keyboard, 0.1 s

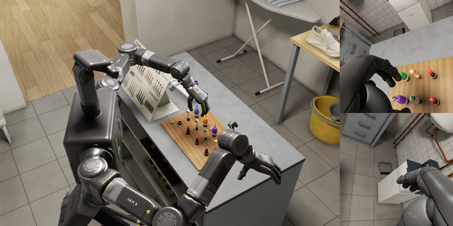R 271 1009 763, 0 100 0, 100 0 4, 96, tips 15 -12 123, 21 106 124, 4 106 125, -13 107 122, -28 104 102. L 98 1178 1281, 0 100 0, -84 -1 54, 46, tips 15 -17 125, 23 -79 126, 7 -76 125, -10 -40 66, -22 -39 60. Base. Camera 1398, -2 68 73, 100 3 0

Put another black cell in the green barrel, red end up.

L> d5 f14 s10 e4 x12
